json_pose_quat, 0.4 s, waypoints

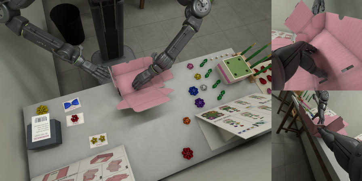R 352 -182 789, 23 25 -94, 65 68 34, 25, tips 47 87 63, 24 123 78, 4 127 89, -15 122 82, -34 105 70. L 475 31 793, 1 -3 -100, -8 100 -3, 79, tips 12 7 104, 18 -86 105, 4 -85 105, -11 -86 102, -24 -86 87. Base. Camera 794 -176 1584, -32 19 -93, 34 94 7
{"right": {"position": [0.352, -0.182, 0.789], "rotation": [0.061, 0.366, 0.914, 0.163], "gripper": 0.025, "thumb": [0.047, 0.087, 0.063], "index": [0.024, 0.123, 0.078], "middle": [0.004, 0.127, 0.089], "ring": [-0.015, 0.122, 0.082], "little": [-0.034, 0.105, 0.070]}, "left": {"position": [0.475, 0.031, 0.793], "rotation": [0.006, -0.043, 0.999, -0.014], "gripper": 0.079, "thumb": [0.012, 0.007, 0.104], "index": [0.018, -0.086, 0.105], "middle": [0.004, -0.085, 0.105], "ring": [-0.011, -0.086, 0.102], "little": [-0.024, -0.086, 0.087]}, "base": [0.000, 0.000, 0.000]}

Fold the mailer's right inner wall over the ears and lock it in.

{"right": {"position": [0.319, -0.237, 0.782], "rotation": [0.020, 0.375, 0.901, 0.217], "gripper": 0.023, "index": [0.022, 0.121, 0.081], "middle": [0.004, 0.127, 0.088], "ring": [-0.016, 0.122, 0.082]}, "left": {"position": [0.474, 0.031, 0.783], "rotation": [0.002, -0.043, 0.999, -0.008], "gripper": 0.077, "thumb": [0.014, 0.003, 0.105], "index": [0.017, -0.086, 0.105], "middle": [0.002, -0.089, 0.106], "ring": [-0.011, -0.087, 0.102]}}
